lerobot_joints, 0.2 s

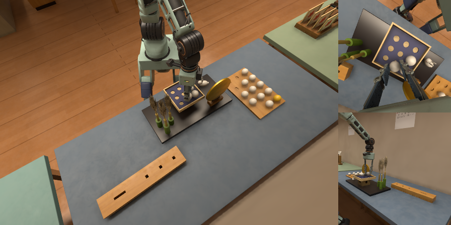R joints 6 7 35 122 -5 52 -46, 355 167 134, -1 0 -100, -98 20 1, 35. Torso joints 276. Base. Camera 793 139 772, -47 -8 -88, -2 100 -8
{"j1.pos": 5.6, "j2.pos": 7.3, "j3.pos": 34.9, "j4.pos": 122.4, "j5.pos": -5.2, "j6.pos": 52.1, "j7.pos": -45.9, "grip.pos": 25, "t1.pos": 276.0, "forward.pos": 0.0, "left.pos": 0.0, "turn_left.pos": 0.0}

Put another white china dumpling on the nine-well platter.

{"j1.pos": 5.3, "j2.pos": 8.3, "j3.pos": 34.8, "j4.pos": 123.1, "j5.pos": -6.0, "j6.pos": 50.6, "j7.pos": -45.1, "grip.pos": 22, "t1.pos": 276.0, "forward.pos": -0.1, "left.pos": 0.2, "turn_left.pos": 0.0}
